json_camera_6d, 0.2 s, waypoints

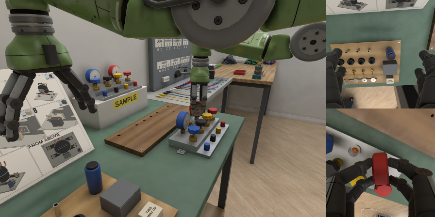R 134 -15 736, 0 94 35, 9 -35 93, 20, tips 18 -18 146, 18 17 145, -18 19 146, -18 -17 145. L -214 16 369, 0 94 35, 59 -29 76, 126, tips 18 74 147, 18 -74 147, -18 -74 147, -18 74 147. Base. Camera 323, 0 -94 -35
{"right": {"position": [0.134, -0.015, 0.736], "rotation": [-0.996, -0.032, 0.080, 0.086, -0.347, 0.934], "gripper": 0.020, "thumb": [0.018, -0.018, 0.146], "index": [0.018, 0.017, 0.145], "middle": [-0.018, 0.019, 0.146], "ring": [-0.018, -0.017, 0.145]}, "left": {"position": [-0.214, 0.016, 0.369], "rotation": [-0.810, -0.202, 0.550, 0.586, -0.286, 0.758], "gripper": 0.126, "thumb": [0.018, 0.074, 0.147], "index": [0.018, -0.074, 0.147], "middle": [-0.018, -0.074, 0.147], "ring": [-0.018, 0.074, 0.147]}, "base": [0.000, 0.000, 0.000]}

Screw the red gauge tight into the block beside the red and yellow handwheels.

{"right": {"position": [0.134, -0.015, 0.736], "rotation": [-0.899, -0.155, 0.409, 0.437, -0.314, 0.843], "gripper": 0.005, "thumb": [0.018, 0.002, 0.137], "index": [0.018, -0.009, 0.132], "middle": [-0.018, -0.010, 0.132], "ring": [-0.018, 0.009, 0.133]}, "left": {"position": [-0.214, 0.016, 0.369], "rotation": [-0.810, -0.201, 0.551, 0.586, -0.286, 0.758], "gripper": 0.126, "thumb": [0.018, 0.074, 0.147], "index": [0.018, -0.074, 0.147], "middle": [-0.018, -0.074, 0.147], "ring": [-0.018, 0.074, 0.147]}, "base": [0.000, 0.000, 0.001]}
